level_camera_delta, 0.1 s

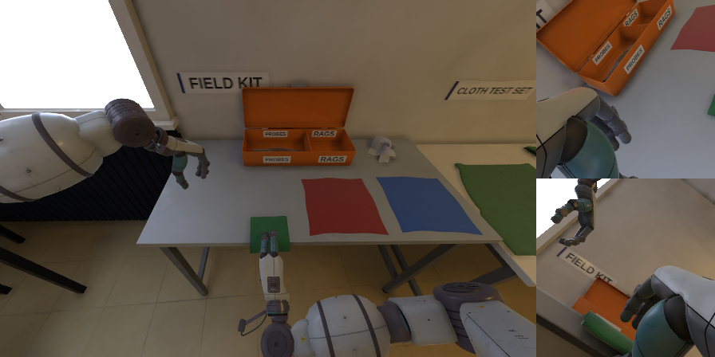R 3 622 302, -1 42 91, -2 -91 42, 50, tips 22 22 153, 30 92 155, 6 93 155. L -249 454 455, -7 99 -12, -50 -14 -85, 49, tips 22 -23 153, 30 -92 155, 6 -93 155. Base. Head 0 45. Camera 1448, 0 71 71, 100 0 0

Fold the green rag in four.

R500498499498500500492t500504500i500495500m500494500 L500500500500500500501t500500500i500500500m500500500 B500500500
